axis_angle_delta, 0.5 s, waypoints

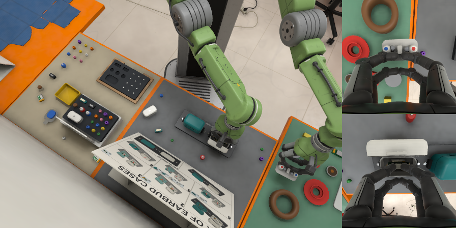R 516 89 37, 1 0 -100, -41 -91 0, 8, tips 18 -13 146, 18 11 146, -18 6 146, -18 -6 146. L 604 319 64, 28 -13 -95, -42 -91 0, 4, tips 19 11 131, 18 -9 131, -18 -6 130, -18 6 130. Base. Camera 760 -78 853, -35 -4 -94, -12 99 0

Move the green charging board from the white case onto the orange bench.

right position: 0.0 0.0 0.1; rotation: 0.52 0.85 0.11 0.1; gripper: 0.0; thumb: 0.0 1.5 -0.7; index: 0.0 -2.3 -1.1; middle: 0.0 -2.0 -1.0; ring: 0.0 2.0 -1.0
left position: 0.0 0.0 0.0; gripper: 0.0; thumb: 0.0 -0.4 -0.3; index: 0.0 0.7 -0.4; middle: 0.0 0.3 -0.2; ring: 0.0 -0.3 -0.2
base: 0.0 0.0 0.0
